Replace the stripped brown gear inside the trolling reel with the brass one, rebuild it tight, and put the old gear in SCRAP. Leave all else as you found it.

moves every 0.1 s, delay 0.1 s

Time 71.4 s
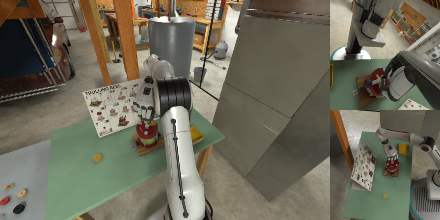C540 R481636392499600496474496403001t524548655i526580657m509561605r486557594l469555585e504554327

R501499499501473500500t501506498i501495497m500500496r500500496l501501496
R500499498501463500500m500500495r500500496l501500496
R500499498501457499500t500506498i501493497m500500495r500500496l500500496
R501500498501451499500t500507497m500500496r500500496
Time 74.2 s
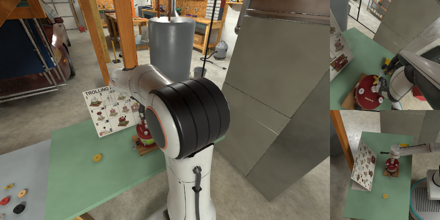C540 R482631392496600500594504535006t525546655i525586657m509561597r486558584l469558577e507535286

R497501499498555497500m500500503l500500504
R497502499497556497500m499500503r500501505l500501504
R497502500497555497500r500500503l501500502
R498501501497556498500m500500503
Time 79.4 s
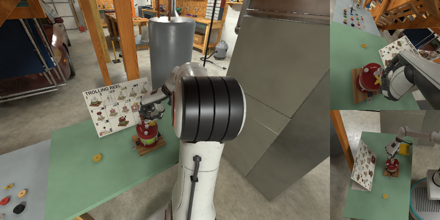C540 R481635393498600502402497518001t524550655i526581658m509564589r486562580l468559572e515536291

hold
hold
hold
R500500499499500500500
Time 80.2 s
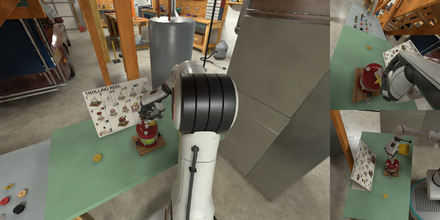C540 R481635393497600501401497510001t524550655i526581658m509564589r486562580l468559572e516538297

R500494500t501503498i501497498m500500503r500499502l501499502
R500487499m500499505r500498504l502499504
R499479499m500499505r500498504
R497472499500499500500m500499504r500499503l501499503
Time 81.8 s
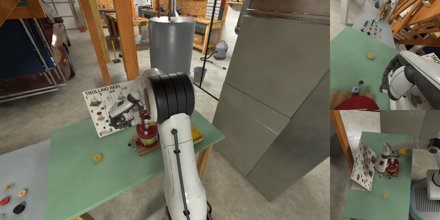C540 R436654390498600499401498485000t525554653i527575655m509563592r486560582l469558575e502545312

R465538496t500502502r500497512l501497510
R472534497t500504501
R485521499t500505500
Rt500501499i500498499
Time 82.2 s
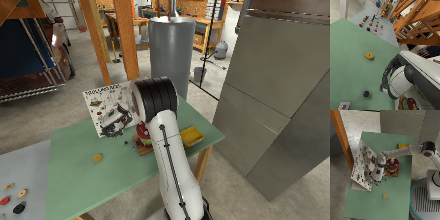C540 R422670389498600499401498484000t525557655i527575657m509561604r486557594l470555584e494551319

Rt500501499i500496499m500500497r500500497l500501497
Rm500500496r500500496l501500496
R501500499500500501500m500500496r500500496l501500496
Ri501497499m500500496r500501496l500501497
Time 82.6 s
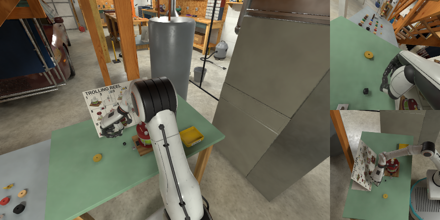C540 R422670389497600500401497484000t524556655i526574657m509562601r486557590l470556581e493551320

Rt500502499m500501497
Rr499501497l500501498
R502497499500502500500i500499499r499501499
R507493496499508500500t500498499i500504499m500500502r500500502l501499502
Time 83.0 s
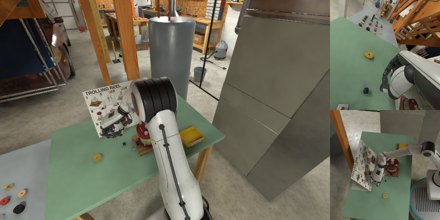C540 R422671389497600500401497485000t524556655i527573657m509562598r486558587l470557578e493552320

R512489494499516500500t500491500i499512500m500499505l500500502
R513487493498527500500t500488501i498515500m500498506r500501505l500500504
R512488494498534500500t500491500i498511500m500499505r500500503l500500502
R510491495498538501500m500501503r500500503l500500502
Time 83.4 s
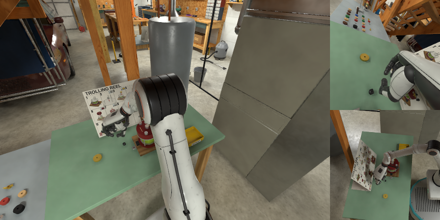C540 R427666387496600498401497517006t524546655i526587657m509561603r486559591l469557582e497545312

R508493495498538501500r500499502l500499502
R507494496498534501500
R505495497499528501500r500499501l501499501
R504497498500523500500l501500501
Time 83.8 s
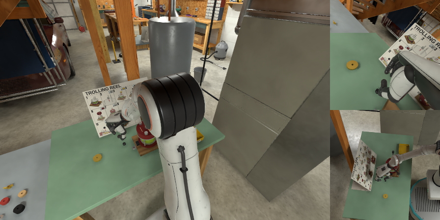C540 R430663385492600496425496566011t524544654i525590657m509562605r486558593l469556584e502539298

R503497498500518500500
R502497499501513500500
R501499499501510500500
R501499499500509500500
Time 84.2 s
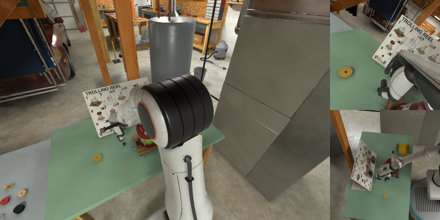C540 R431662385490599499444496583010t524544654i525590657m509562605r486557594l470556585e503537292

R502499499500508500500
R502499499500507500500
R502499499500506500500
R502498499500506500500
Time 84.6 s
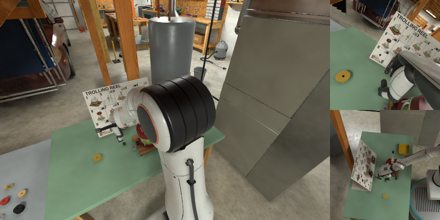C540 R431662385489599499454496589010t524544654i525590657m509562605r486557594l470556585e504537290

R502498499500507500500
R502499499499508500500
R502499500499508501500
R502498500500510501500
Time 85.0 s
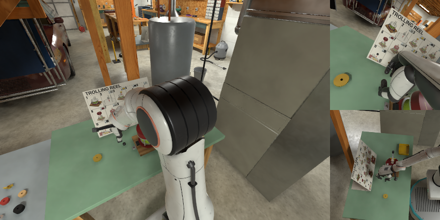C540 R431662384488599499464496593010t524544654i525590657m509562605r486557594l470556585e504536288

R502498498500512500500
R503498498500516501500
R504499498500520501500
R505499498501528502500
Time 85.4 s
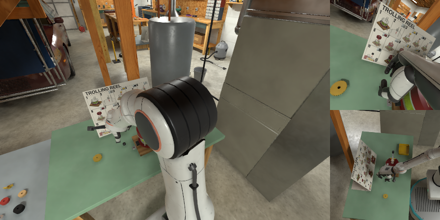C540 R432661384487599501484496599010t524544654i525590657m509562605r486557594l470556585e503536287

R505500497501535502500
R505502496501540503500
R505505495501541503500
R507508494501540502500
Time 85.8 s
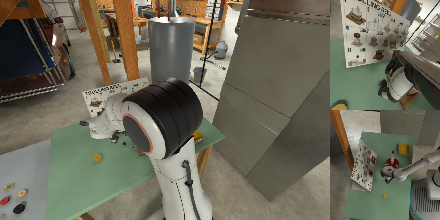C540 R434661383485598511538496593010t524544654i525590657m509562605r486557594l470556585e499537288

R508510493501537501500
R510512492500527500500
R512514492499514500500
R510510495
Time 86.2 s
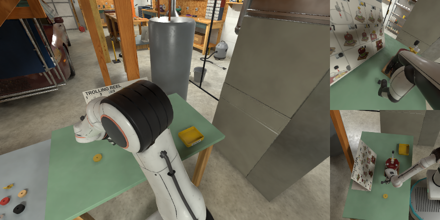C540 R438666381489598519575495565010t524544654i525590657m509562605r486557594l470556585e488541293

hold
hold
hold
R500505500500501500500
R499511501500502500500
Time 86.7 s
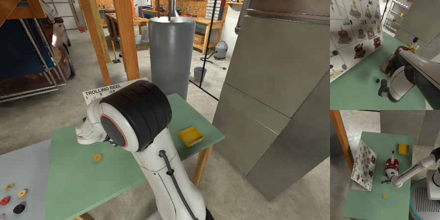C540 R439668380490598518576496564010t524544654i525590657m509562605r486557594l470556585e487541294

R498515502500502499500
R499516503
R499515503
R500513502500500501500
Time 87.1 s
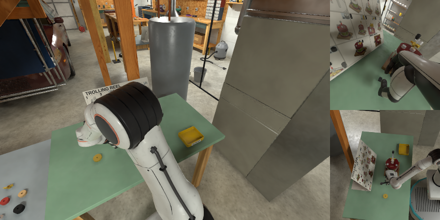C540 R438674381491598519578495562010t524544654i525590657m509562605r486557594l470556585e483544297

R500510501
R500507501t500502501i500497500
R500503501t500505501i500495500
R501501500t500504500i500495500
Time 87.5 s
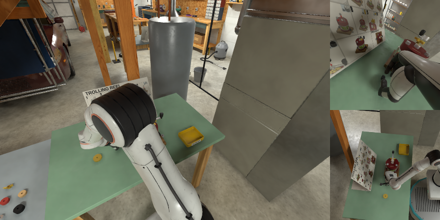C540 R438679382491598519578496562010t524544654i525589657m509562605r486557594l470556585e480546299

Rt500504500i500495500
Ri501494500
Rt500503500i501494500
Rt500503500i501494500
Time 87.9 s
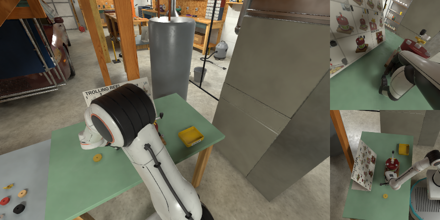C540 R438680382491598519578496562002t524549655i525583657m509562605r486557594l470556585e480546300

Rt500500499i500499499
Rt501502498i501496497m500500498r500500499l500500499
Rt501506497i501494496m500499495r500500496l501500496
Rt501508496i501493496
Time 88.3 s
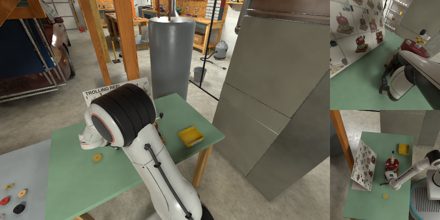C540 R438680382490598519578496562001t524549655i526580657m509562605r486557594l470556584e480546300

Rt501507497m500500495r500500496l501501496
R501498500i501493497m500500495r500500496l501501496
R501497500i501494497m500500496r500500496
R501497500t500506497m500500496r500501496l500501497
